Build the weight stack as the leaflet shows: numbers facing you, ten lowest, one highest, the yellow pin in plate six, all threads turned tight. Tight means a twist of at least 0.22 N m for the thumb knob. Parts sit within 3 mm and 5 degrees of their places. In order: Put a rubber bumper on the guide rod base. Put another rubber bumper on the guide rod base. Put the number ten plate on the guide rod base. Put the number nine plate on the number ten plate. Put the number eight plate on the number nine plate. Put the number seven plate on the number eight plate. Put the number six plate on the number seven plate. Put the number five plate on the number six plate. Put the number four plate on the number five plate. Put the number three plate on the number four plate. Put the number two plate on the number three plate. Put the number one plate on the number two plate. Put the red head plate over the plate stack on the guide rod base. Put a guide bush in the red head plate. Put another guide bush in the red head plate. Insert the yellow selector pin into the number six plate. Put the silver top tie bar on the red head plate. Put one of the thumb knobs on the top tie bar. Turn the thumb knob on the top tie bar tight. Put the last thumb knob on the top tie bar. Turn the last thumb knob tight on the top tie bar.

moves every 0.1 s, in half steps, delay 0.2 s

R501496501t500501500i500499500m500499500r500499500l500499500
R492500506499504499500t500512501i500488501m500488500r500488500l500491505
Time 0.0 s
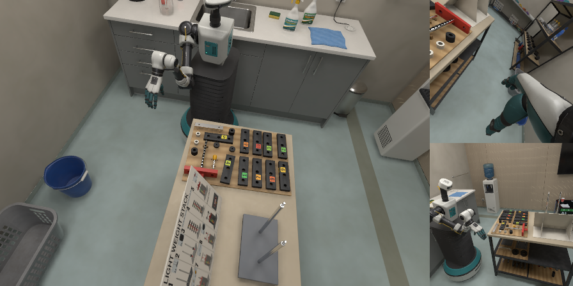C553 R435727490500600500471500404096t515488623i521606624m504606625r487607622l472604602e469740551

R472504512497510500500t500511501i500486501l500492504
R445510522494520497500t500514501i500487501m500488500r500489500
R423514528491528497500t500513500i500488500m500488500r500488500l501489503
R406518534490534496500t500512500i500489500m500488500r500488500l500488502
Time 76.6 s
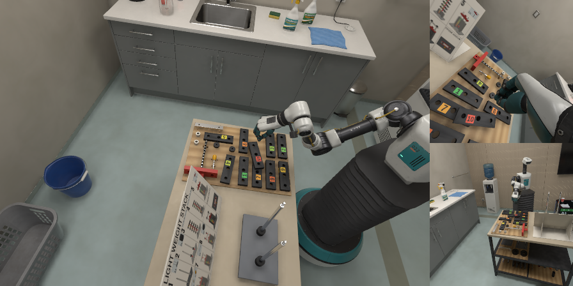C553 R568704413498600506401497513000t515547623i524552625m505551624r490540563l479539556e645716416

R501456499r500501498l500501499e506454503
R501458499e509456503
R504456499l500501500e507456504
R504456499r500500501e507454504
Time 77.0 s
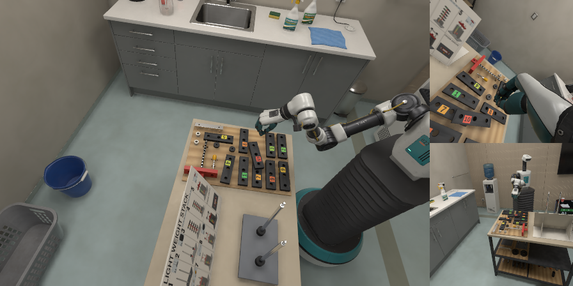C553 R568694413498600506401497513000t515544624i524553626m506552625r490541560l479540554e646705416

R503454497l500500501e506452503
R501454499e506452503
R501454499e506454503
R501456499e504456504
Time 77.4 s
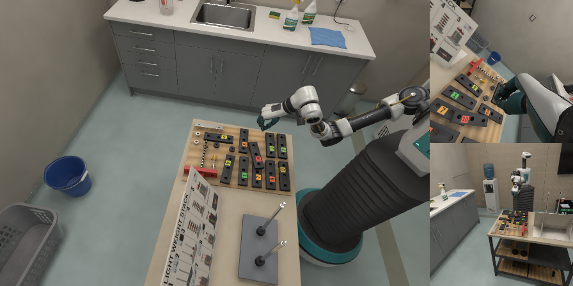C553 R568686413498600506401497513000t515544624i524553626m506552625r490541560l479540555e647696416

R503458497t500503499e506458503
R504466499e509462506
R504478499e509472506
hold
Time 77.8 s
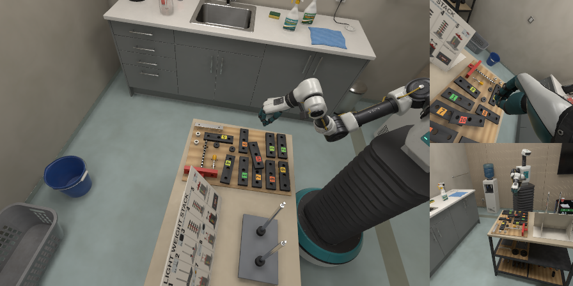C553 R567677413498600506401497513000t515544624i524553626m506552625r490541561l479540555e648686416

hold
hold
hold
hold
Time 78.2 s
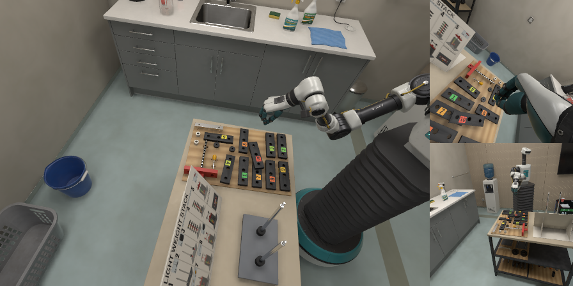C553 R568677413498600506401498513000t515544624i524553626m506552625r490541561l479540555e649683416

R504510501500498500500
R504532501500496500500t500496500i500504500m500505501r500500501l500500501
R506560506503492500500t499480502i502514501m500513501r500500502l500499502
R507578507503490500500t500473501i501526501m500525501r499501503l500498503
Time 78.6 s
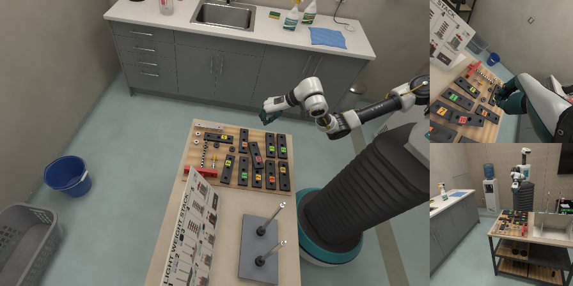C553 R568678413498600506401498512000t515544624i524553626m506552625r490541561l479540555e649684416

R510592510501490499500t500472500i500521500m500525500r499501503l501499503
R510596510501488499500t501481499i498517499m500518499r500500502l500500502
R511600508501488499500t500490499i499509499
R511600508503488500500r500499501l500500501
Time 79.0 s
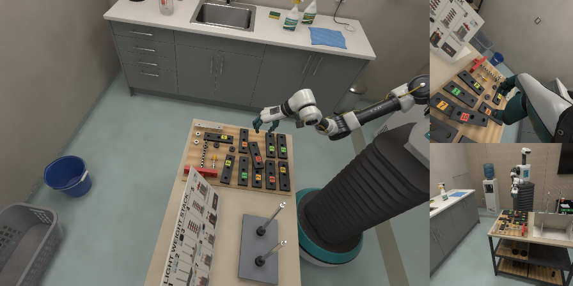C553 R569695415499600507400498505046t515516625i525577626m506578626r490542564l479539558e656692422

R511600511503488500500
R513598513500488500500r500499501
R514594511500488500500
R513592510500488500500
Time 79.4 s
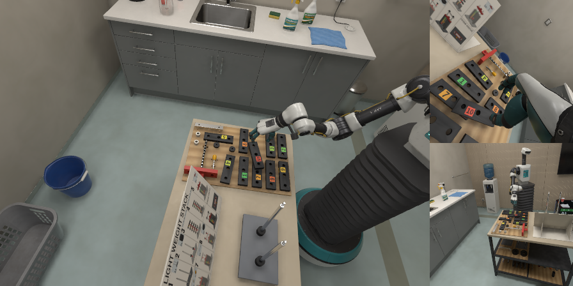C553 R570717417499600509400499496059t515510624i524584626m506583625r490541565l478539559e666700428

R511578508500492500500
R510564507500494500500
R507546504
R506530503501498501500
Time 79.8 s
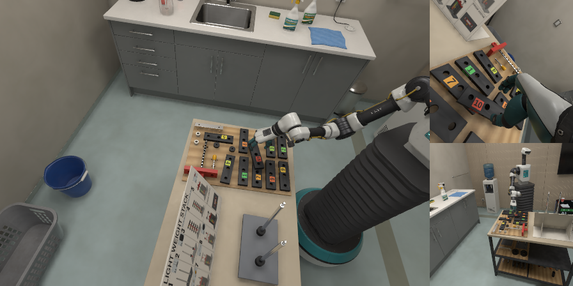C553 R573735419499600508401500489059t515510624i524584626m506583625r490540566l479539559e673704432

R504512501
hold
hold
R503512500
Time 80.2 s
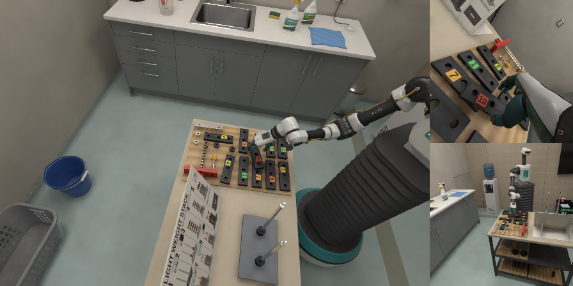C553 R573741420499600509401500488059t515510624i524584626m506583625r490540566l479539559e676705433

R503528500
R503536500
R501532501
R501530501500498500500
R501524501
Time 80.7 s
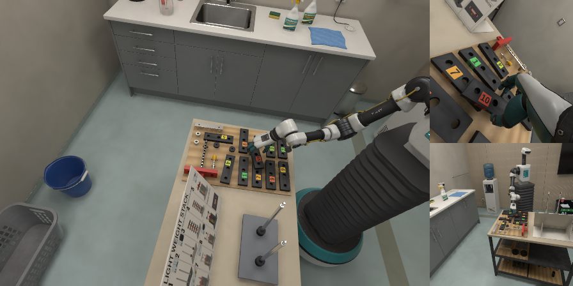C553 R573746420499600509401500488059t515510624i524584626m506583625r490540566l479539559e676706433

R501512501
R503502500
hold
Rt500506500i500495500m500495500
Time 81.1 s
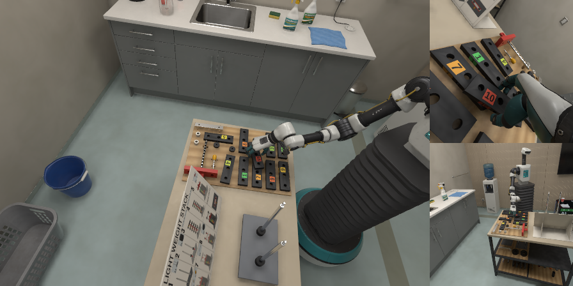C553 R573752421499600509401500487059t515510624i524584626m506583625r490540566l479539559e676706432

hold
Ri500495500m500495500
Rt500504500i500495500m500495500
Rt500504500i500495500m500495500
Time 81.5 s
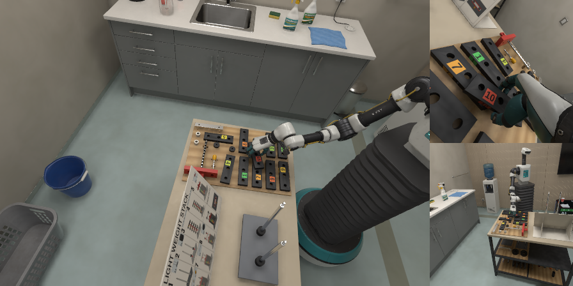C553 R573752421499600509401500487051t515514624i524580626m506580625r490540566l479539559e677706432

Rt500499500i500499500m501500500
Rt501511499i499494499m500495499r500500499l500500499
Rt502523495i499489498m500490497r500500497l501500497
Rt503532492i498484497m499485496
Rt502530492r500500497l501501497
Rt502531491i498482496m500483495r500500497l501501497
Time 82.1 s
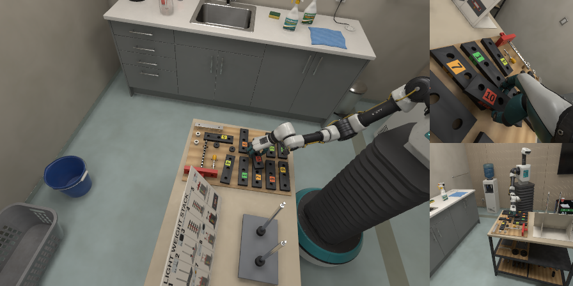C553 R573752421499600509401500487045t515517624i524577625m506577625r490540565l479539558e677706432

hold
Rr500500497l500500498
hold
Rr500501497l500500498
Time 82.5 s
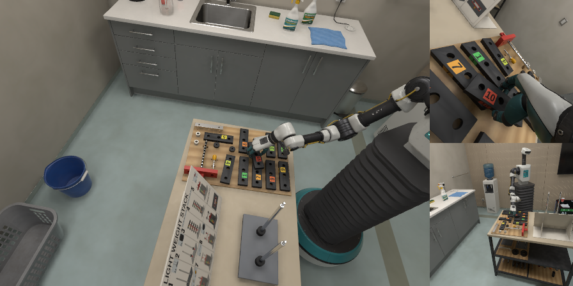C553 R573752421498600509401499487043t515519624i523576625m507576625r490540560l479540554e677706432

hold
R501492499
Ri499483497r500501499l500501499
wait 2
R503480500r499501499l500501499
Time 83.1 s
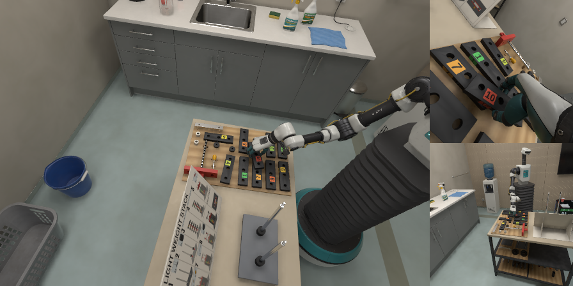C553 R573752421498600509401500487043t515519624i524576625m507576625r490541557l479540552e677706432

R503464497
R501440496
R498418490499502501500
R497394477500506503500
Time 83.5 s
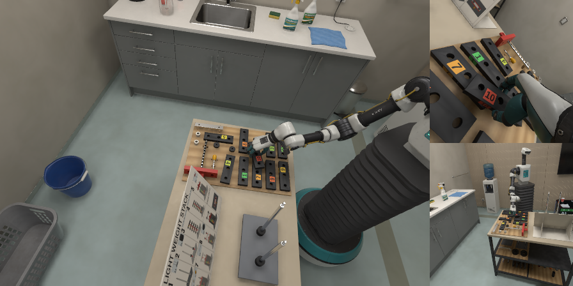C553 R573750421499600509401500487043t515519624i524576626m507577625r490542556l478541551e677706433

R494384460501510501500
R494380446501514501500
R494386441500516500500
R496386438500516500500
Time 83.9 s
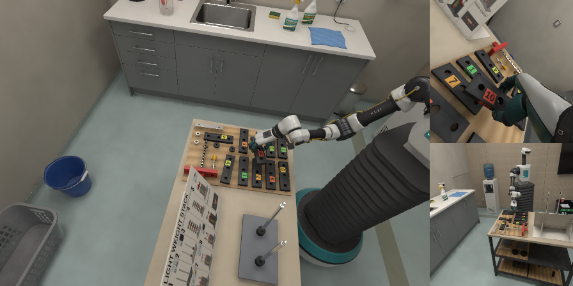C553 R572733417498600509400499491043t515519624i524576626m507577625r490542556l478542551e673704430

R496384438501516501500
R498386439501518501500
R501386439499518501500
R502386438499516501500
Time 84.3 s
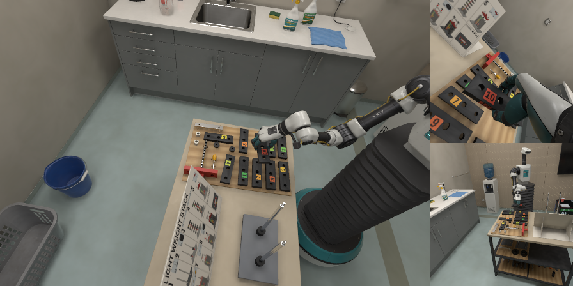C553 R571712405499600510400499502043t515519624i524576626m507577625r490542556l478542551e666699415

R502386438501516501500
R502388441501516501500
R504390442499516501500
R504398448499514501500
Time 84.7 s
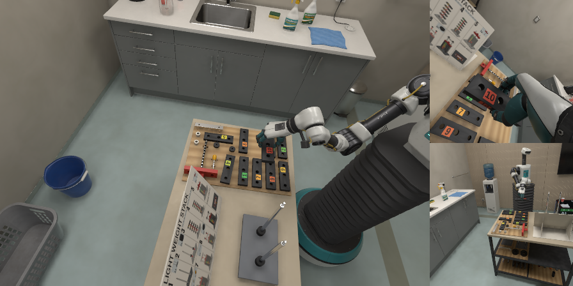C553 R570691393499600509401498514043t515519624i524576626m507577625r490542556l478542551e659688398

R504410453500512503500
R507424462500510503500
R508438469501508501500
R505452477500506500500t503530492m498483495r500501500
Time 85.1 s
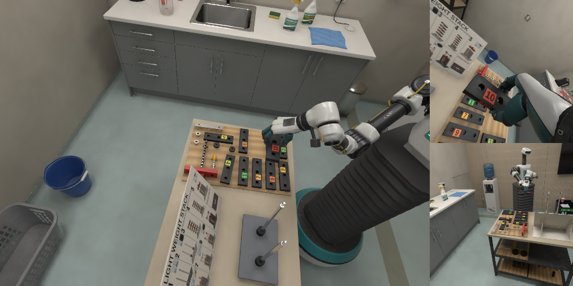C553 R570672382499600509403497525043t515519624i524576626m507577625r490542556l478542551e654674386

R504464484
R504478493
hold
hold
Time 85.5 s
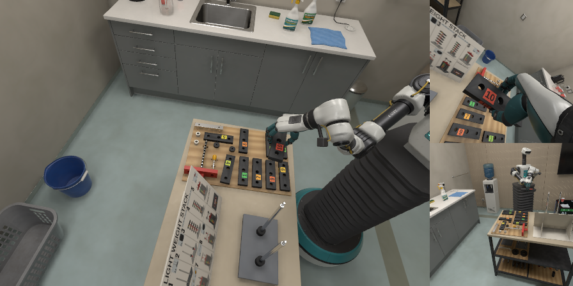C553 R571663377500600509404497529043t516519624i524576626m506576625r490543556l478542551e652667382

hold
hold
hold
hold
